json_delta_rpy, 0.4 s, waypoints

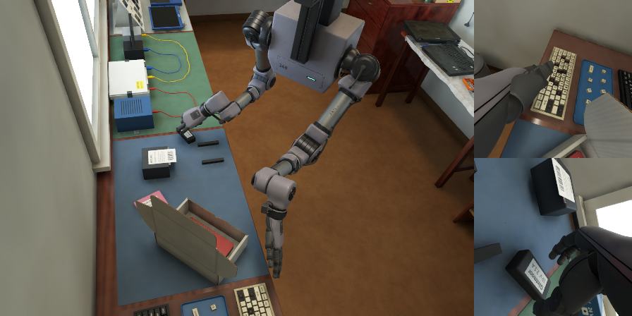R 290 -386 821, -15 -49 -86, 96 -29 0, 67, tips 15 6 124, 24 88 125, 5 88 125, -11 40 66, -27 37 59. L 702 216 959, 53 -46 -71, -20 -88 42, 29, tips 55 -104 74, 30 -143 97, 5 -153 102, -20 -145 97, -44 -120 88. Base. Camera 1203 408 1989, -58 -33 -75, -56 82 7

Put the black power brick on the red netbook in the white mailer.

{"right": {"position": {"x": 4.1, "y": -4.0, "z": -39.0}, "rotation": {"roll": 0.0, "pitch": -0.1, "yaw": 0.1}, "thumb": {"thumb_x": 0.1, "thumb_y": -0.2, "thumb_z": 0.0}, "index": {"index_x": 0.1, "index_y": 0.2, "index_z": 0.0}, "middle": {"middle_x": 0.0, "middle_y": 0.2, "middle_z": 0.0}, "ring": {"ring_x": 0.0, "ring_y": 0.0, "ring_z": -0.1}, "little": {"little_x": -0.2, "little_y": -0.2, "little_z": 0.0}}, "left": {"position": {"x": 0.2, "y": 0.0, "z": 0.2}, "index": {"index_x": -0.2, "index_y": 0.9, "index_z": 0.8}, "middle": {"middle_x": 0.0, "middle_y": -0.4, "middle_z": -0.6}, "ring": {"ring_x": 0.4, "ring_y": 0.0, "ring_z": -0.4}, "little": {"little_x": -0.1, "little_y": -2.4, "little_z": -3.4}}}
